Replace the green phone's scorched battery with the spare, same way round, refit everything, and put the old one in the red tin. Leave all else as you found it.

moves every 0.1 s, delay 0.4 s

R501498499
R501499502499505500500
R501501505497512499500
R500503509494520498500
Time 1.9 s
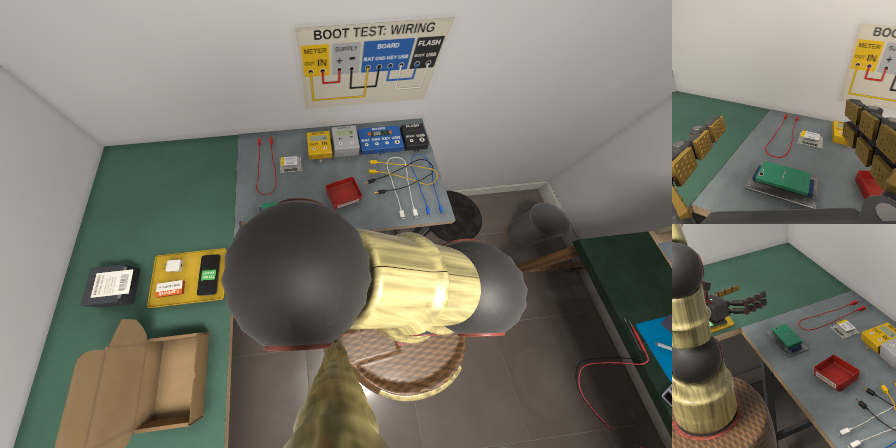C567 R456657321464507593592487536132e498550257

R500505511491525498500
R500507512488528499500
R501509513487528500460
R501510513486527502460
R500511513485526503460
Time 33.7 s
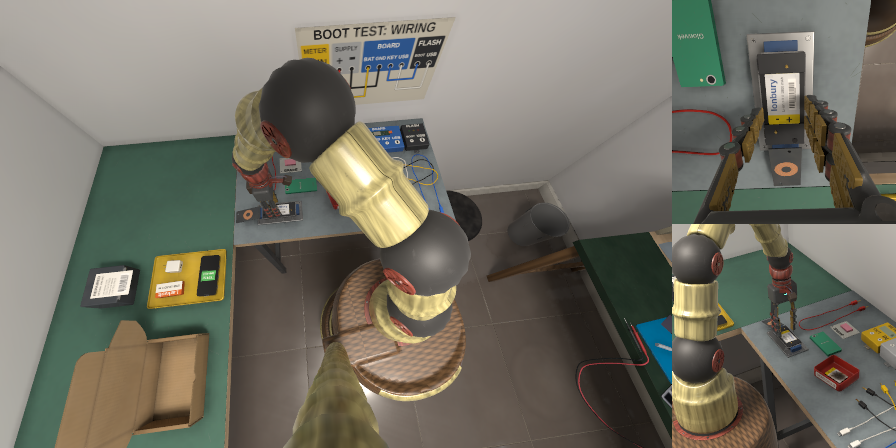C567 R446705349503600501511500401051e497557303

R471508495501500495500
R487504497501500498500
hold
hold
R501498499
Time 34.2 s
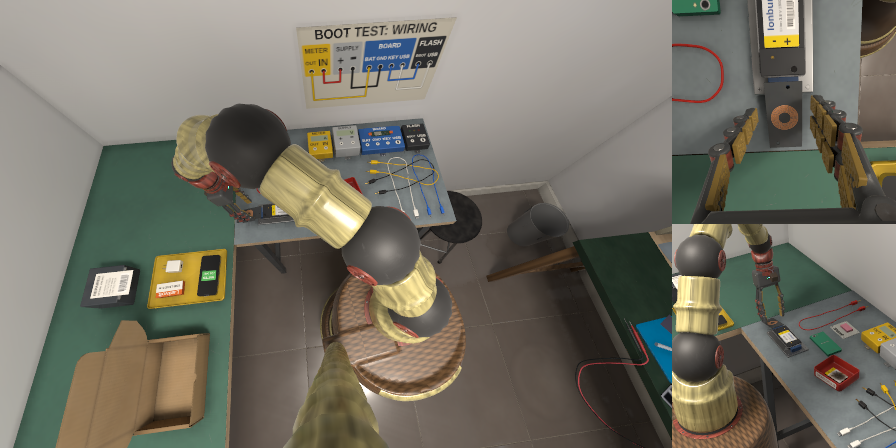C567 R423706346521598502512500401064e478570302

R500499499
hold
R501499500
R501499500
hold
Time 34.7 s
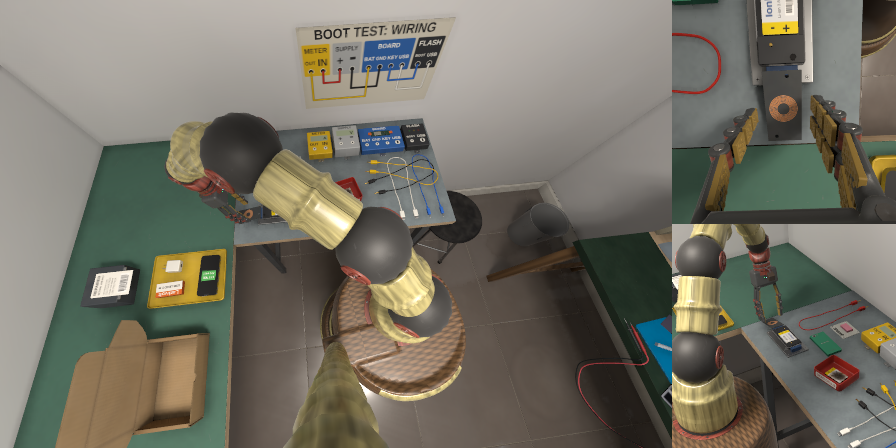C567 R419708346523597503511500401064e473574302

R501498499
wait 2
R502503499
R503507500
R504509500
R504508500
R503506499
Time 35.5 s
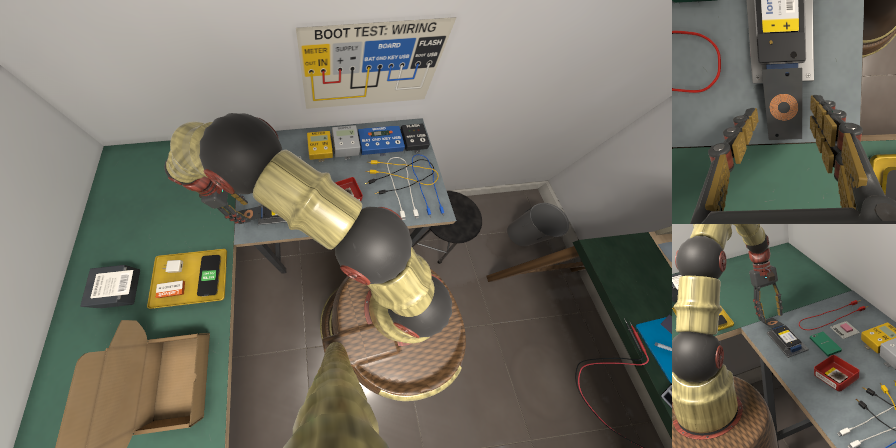C567 R419708346523597503511500401064e473574302

R503504499
hold
hold
R501498499500500500476
R501498499
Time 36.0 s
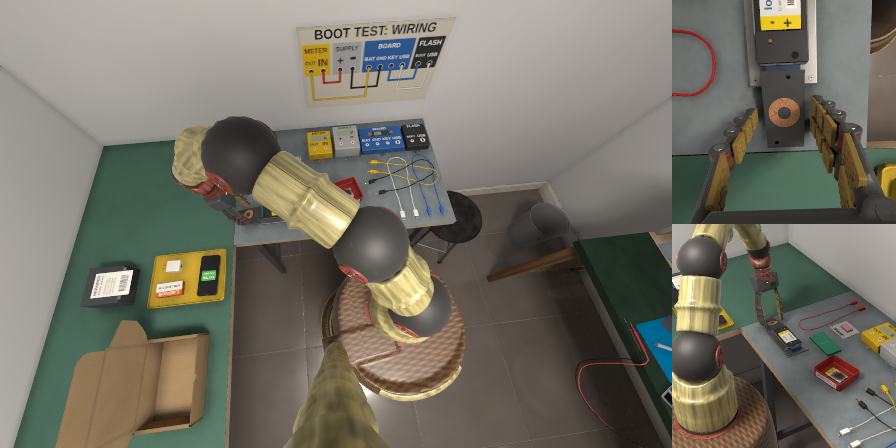C567 R420713346523597503511500401064e472576303

hold
hold
hold
hold
hold
hold
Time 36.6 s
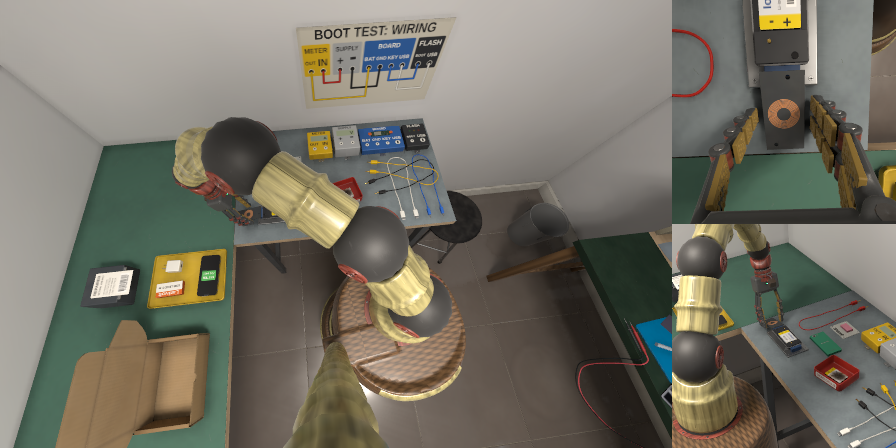C567 R420714346523597503511500401064e472577303

hold
hold
hold
hold
R502497499
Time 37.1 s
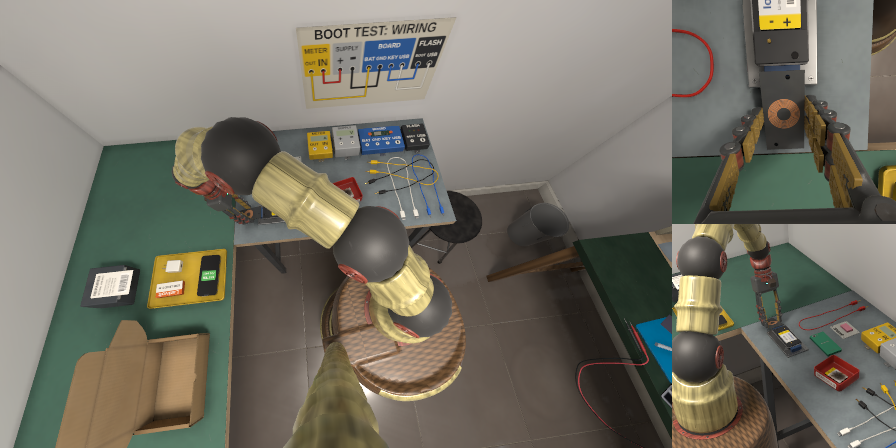C567 R420714346523597503511500401049e472577303

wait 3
R506486500500500501500
R513475501500500503500
R530473503499500507500
R546480504498500509500
R554487505498500511500
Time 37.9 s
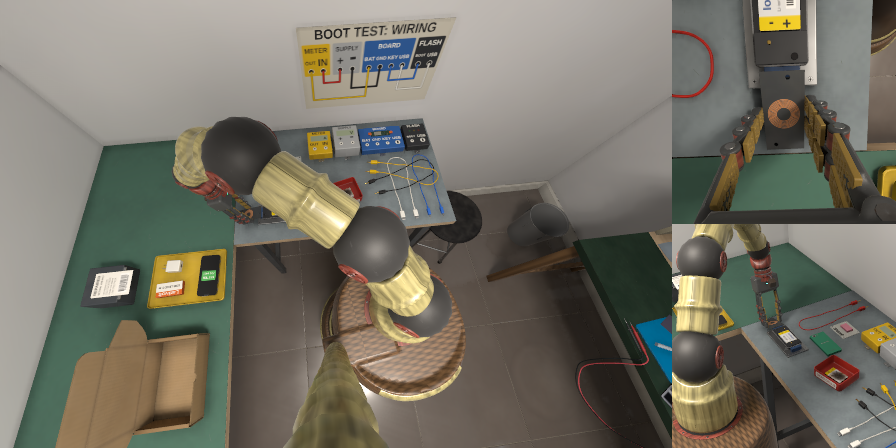C567 R421713346523597503512500401049e472576303

R552494506499500510500
R543502504499500508500
R531507503499500506500
R517506501
R506501500
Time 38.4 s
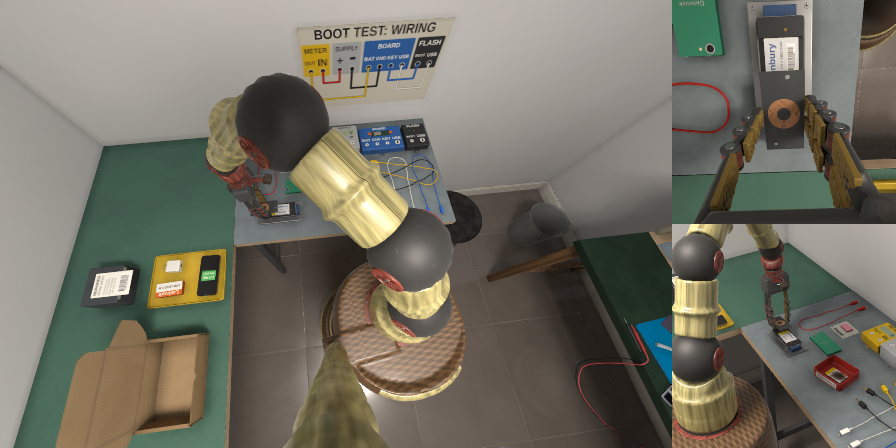C567 R440703348507600501512500401049e490560302

hold
hold
R501501499
R501504499
R501505499
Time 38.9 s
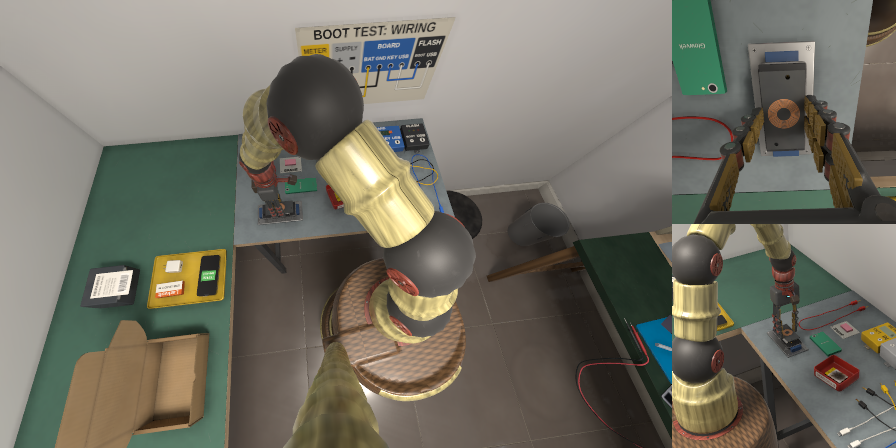C567 R451706350500600500512500401049e499556303

R500504500
R501503499
R501501499
hold
hold
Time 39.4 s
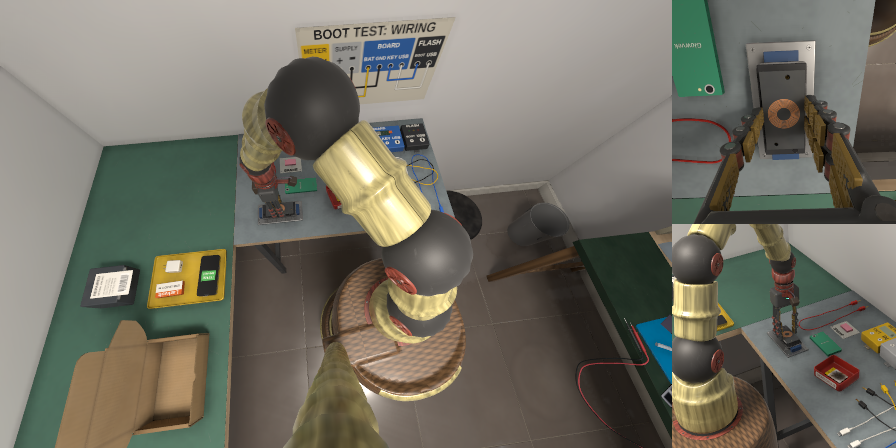C567 R451708350500600500512500401049e499557304

R501499499500500501513
hold
R502498499500500500500
hold
hold
hold
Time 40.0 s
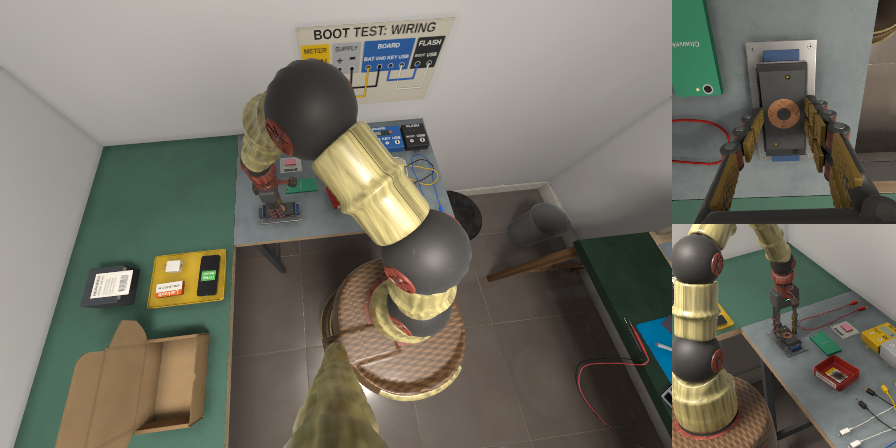C567 R451709350500600500512500401049e498558305

hold
hold
R503489502
R506481507500500500518
R513479520
R521485532
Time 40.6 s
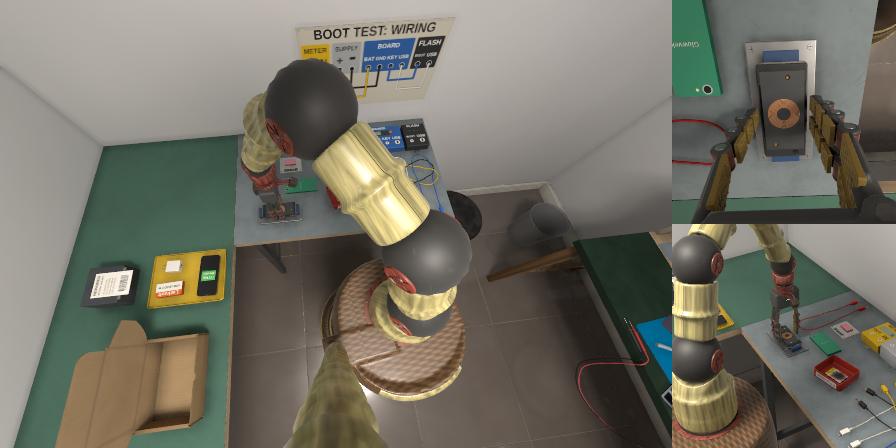C567 R451709350500600500512500401062e498558305

R524491539
R525497540
R525503539
R524507536
R518513526501500500500
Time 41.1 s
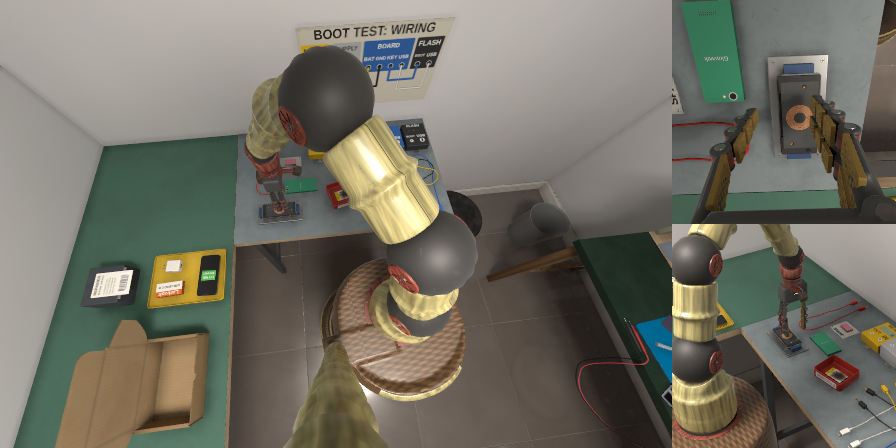C567 R456702358500600500512500401065e503555307

R511516516
R505510506
hold
R501498499
hold
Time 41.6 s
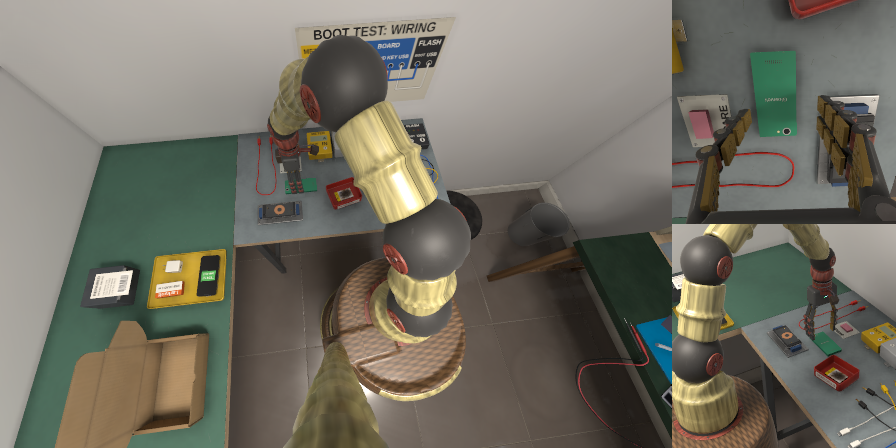C567 R468705377500600499512499401080e508560317

hold
R501498500
hold
hold
R501498500
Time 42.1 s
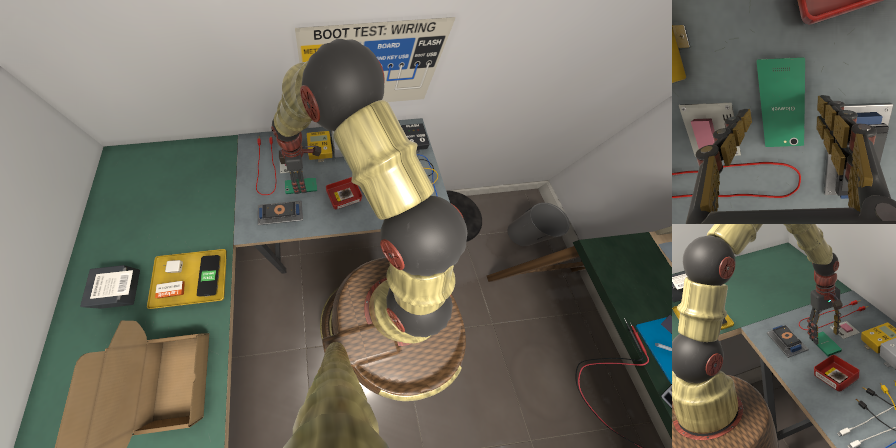C567 R469709379500600500512500401080e508562319

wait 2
R501498499
R501501499
R501507499
R501511499
R501511500
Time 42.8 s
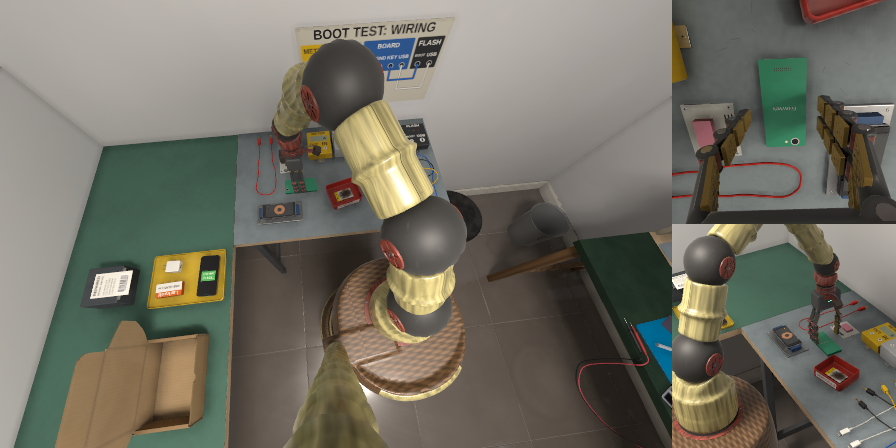C567 R469709379500600500512500401080e508562319

R501509500
R501506499
R501503498
hold
R502499499
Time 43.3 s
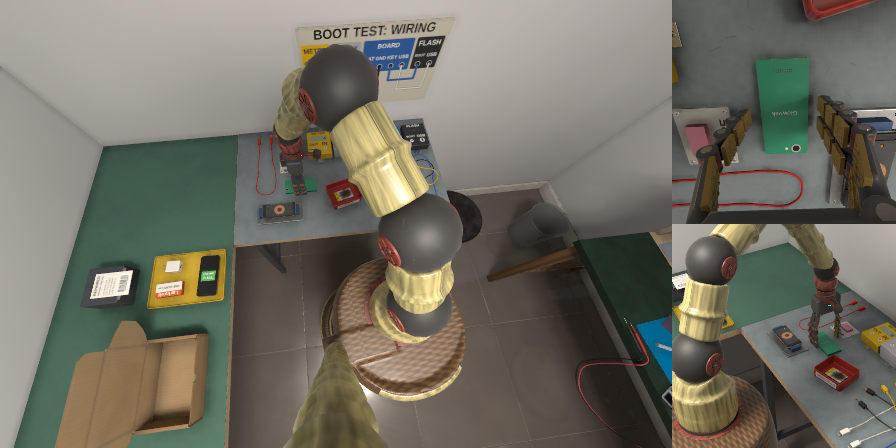C567 R469714380500600500512500401080e506565321

R502499500500500500466
hold
R501498499
hold
hold
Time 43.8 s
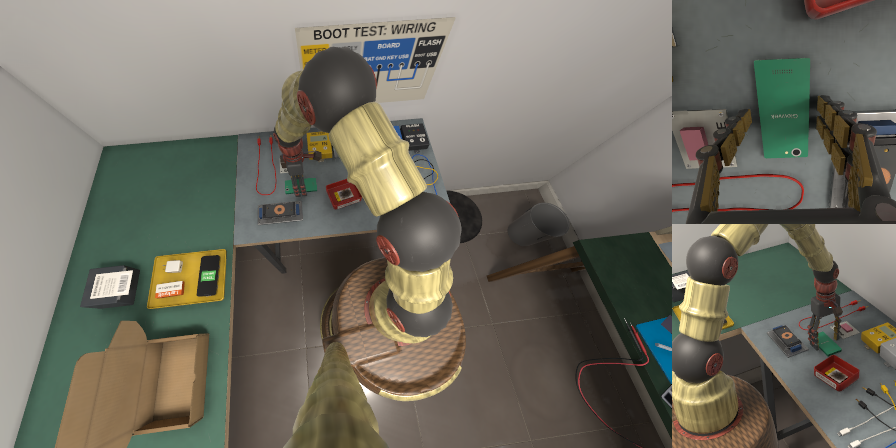C567 R469715379500600500512500401080e506566322

hold
hold
hold
hold
hold
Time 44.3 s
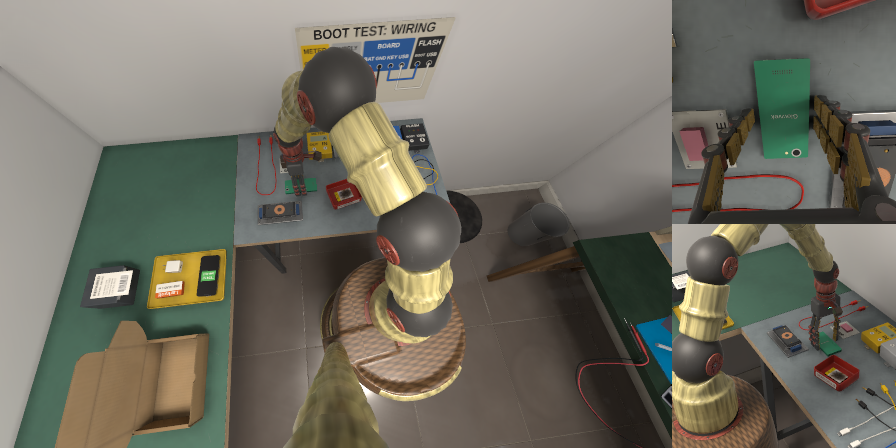C567 R469715379500600500512500401069e506566322

hold
hold
hold
hold
hold
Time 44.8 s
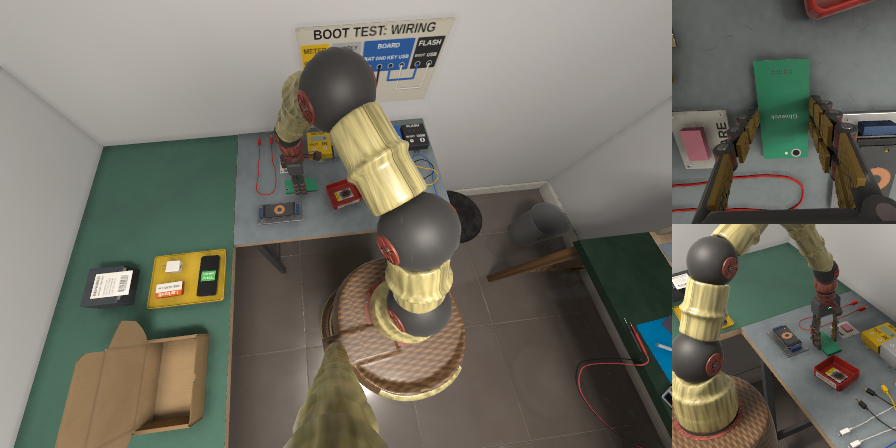C567 R469715379500600500512500401058e506566322

R501499499
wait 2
R501488499
R501477497
R497468492
R491469483
R482477470
R475487459
R472497452
R472502453
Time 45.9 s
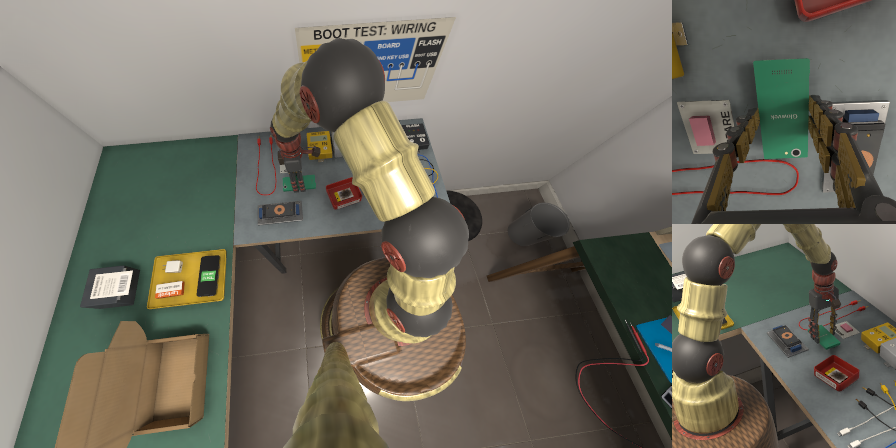C567 R467706377500600501512501401058e507561318

R478507461
R485509471
R492506485
hold
hold
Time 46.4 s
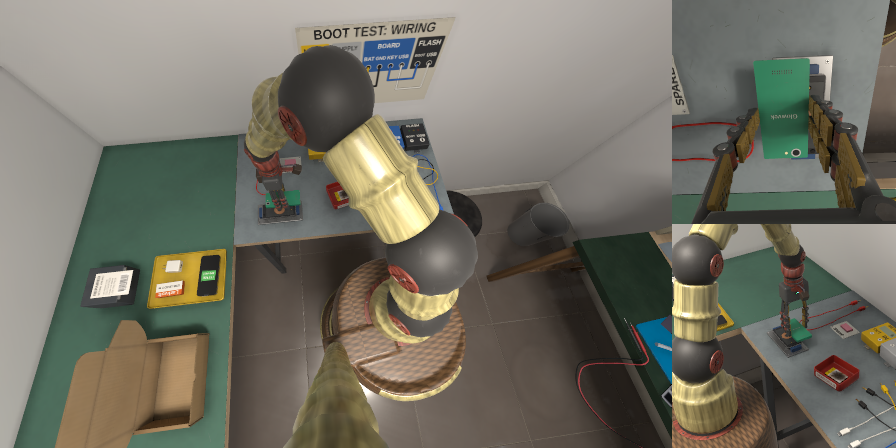C567 R454703355501600501512501401058e503555306

hold
R501502499
R501505499
R501506499
R501505500
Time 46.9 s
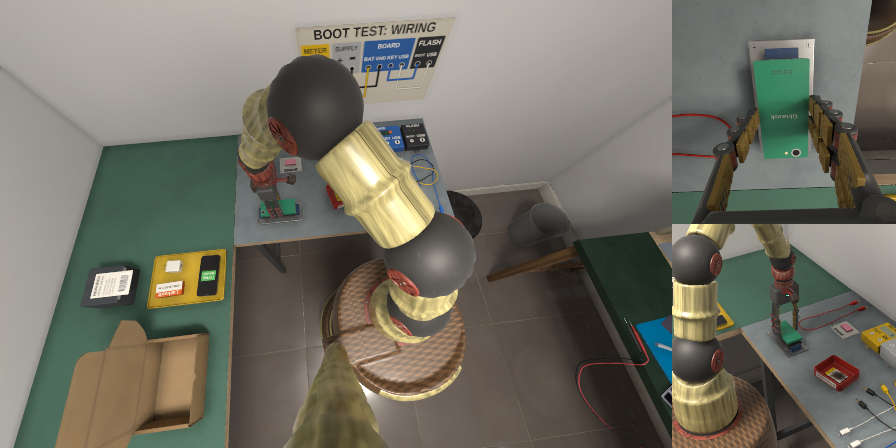C567 R450705350500600500512500401058e500556303

R501505499
R501505499
R502505499
R502508499
R502510499
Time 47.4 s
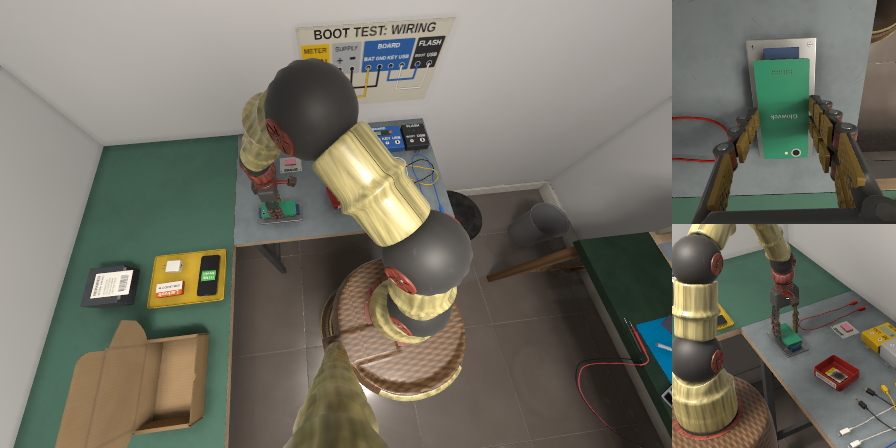C567 R450708350500600500512500401058e499557304

R502511499
hold
hold
R502507499
R502503499
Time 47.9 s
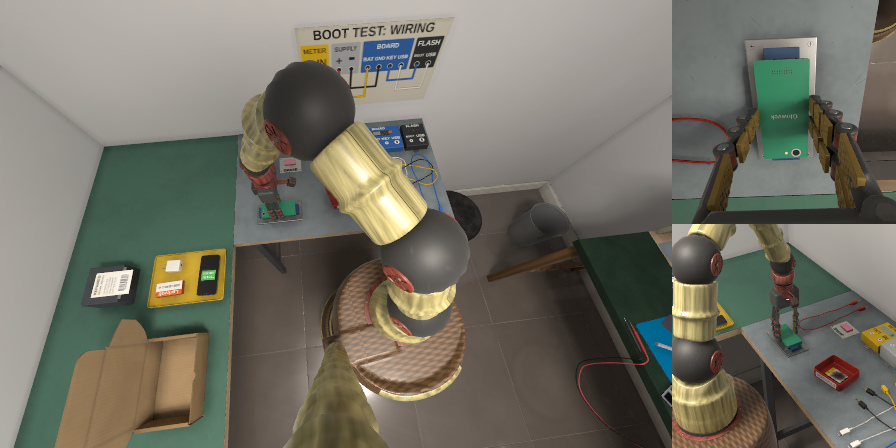C567 R449710351500600500512500401058e497559306

R502500499
R502497499
hold
hold
R501497499500500500519
hold
